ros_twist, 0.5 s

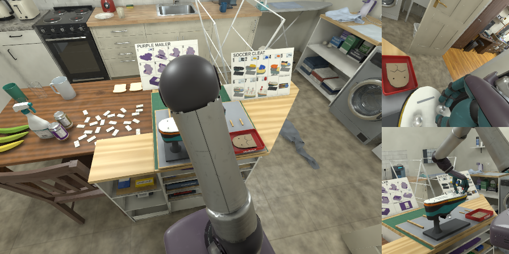R 455 -117 231, 0 0 -100, -83 -56 0, 21, tips 15 28 125, 24 65 126, 6 64 125, -10 43 57, -22 41 52. Base. Camera 17 129 770, 62 -20 -76, -31 -95 0

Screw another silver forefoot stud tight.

twist: {linear: {x: 0.000, y: 0.001, z: 0.000}, angular: {x: 0.01, y: 0.00, z: 1.98}}
gripper: {position: 0.022}
thumb: {thumb_x: 0.000, thumb_y: 0.002, thumb_z: 0.000}
index: {index_x: 0.000, index_y: -0.001, index_z: -0.002}
middle: {middle_x: 0.000, middle_y: 0.000, middle_z: 0.000}
ring: {ring_x: 0.000, ring_y: -0.003, ring_z: 0.010}
little: {little_x: 0.002, little_y: -0.002, little_z: 0.008}
cmd_vel: {linear: {x: 0.000, y: 0.000}, angular: {z: 0.000}}
